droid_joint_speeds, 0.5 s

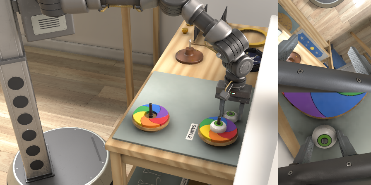R joints 94 19 133 55 53 26 137, 569 -574 30, 0 0 -100, -78 63 0, 51. L joints 122 7 -88 135 -70 26 -137, 313 50 287, 0 0 -100, 0 100 0, 110. Torso joints 693. Base. Camera -48 -1485 879, 25 78 -57, 95 -32 -3

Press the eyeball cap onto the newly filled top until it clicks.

[0.33, -0.28, -0.43, 0.75, 0.24, -0.23, -0.27, 0.65, -0.01, 0.00, 0.00, 0.00, 0.00, -0.01, 0.00, 0.00, 0.003, 0.000, 0.000, 0.000]
